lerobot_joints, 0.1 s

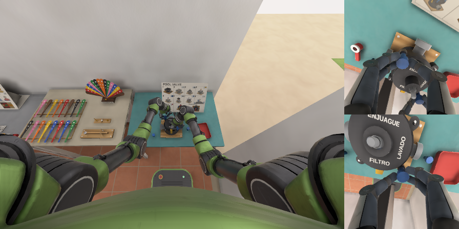R joints -16 10 76 37 -89 84, 489 -44 922, 3 -5 -100, 35 -93 6, 16, tips 0 -17 145, 12 17 146, -12 17 147. L joints -12 21 60 34 -65 111, 593 62 921, -3 5 -100, 33 -94 -6, 17, tips 0 22 145, 12 -11 146, -12 -14 147. Torso joints 830. Base. Head 0 60. Camera 99 1 1819, 50 0 -87, 0 -100 0
{"right_j1.pos": -16.0, "right_j2.pos": 10.4, "right_j3.pos": 75.8, "right_j4.pos": 36.5, "right_j5.pos": -89.4, "right_j6.pos": 83.7, "right_grip.pos": 13, "right_thumb_x.pos": 0.0, "right_thumb_y.pos": -16.5, "right_thumb_z.pos": 144.5, "right_index_x.pos": 11.5, "right_index_y.pos": 16.5, "right_index_z.pos": 146.4, "right_middle_x.pos": -11.5, "right_middle_y.pos": 17.2, "right_middle_z.pos": 146.6, "left_j1.pos": -12.0, "left_j2.pos": 21.5, "left_j3.pos": 59.9, "left_j4.pos": 34.3, "left_j5.pos": -65.0, "left_j6.pos": 111.1, "left_grip.pos": 14, "left_thumb_x.pos": 0.0, "left_thumb_y.pos": 21.8, "left_thumb_z.pos": 144.6, "left_index_x.pos": 11.5, "left_index_y.pos": -11.3, "left_index_z.pos": 146.5, "left_middle_x.pos": -11.5, "left_middle_y.pos": -13.6, "left_middle_z.pos": 146.7, "t1.pos": 830.1, "forward.pos": 0.0, "left.pos": 0.0, "turn_left.pos": 0.0, "pan.pos": -0.1, "tilt.pos": 60.1}

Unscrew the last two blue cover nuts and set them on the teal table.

{"right_j1.pos": -17.4, "right_j2.pos": 17.0, "right_j3.pos": 66.6, "right_j4.pos": 29.2, "right_j5.pos": -107.8, "right_j6.pos": 52.7, "right_grip.pos": 1, "right_thumb_x.pos": 0.0, "right_thumb_y.pos": 4.0, "right_thumb_z.pos": 135.0, "right_index_x.pos": 11.5, "right_index_y.pos": 1.6, "right_index_z.pos": 139.7, "right_middle_x.pos": -11.5, "right_middle_y.pos": 0.3, "right_middle_z.pos": 139.8, "left_j1.pos": -15.4, "left_j2.pos": 16.7, "left_j3.pos": 67.0, "left_j4.pos": 15.1, "left_j5.pos": -48.6, "left_j6.pos": 154.7, "left_grip.pos": 1, "left_thumb_x.pos": 0.0, "left_thumb_y.pos": 8.8, "left_thumb_z.pos": 140.5, "left_index_x.pos": 11.5, "left_index_y.pos": -1.1, "left_index_z.pos": 142.4, "left_middle_x.pos": -11.5, "left_middle_y.pos": -0.5, "left_middle_z.pos": 141.6, "t1.pos": 830.2, "forward.pos": 0.2, "left.pos": -0.1, "turn_left.pos": 0.0, "pan.pos": -0.2, "tilt.pos": 60.1}
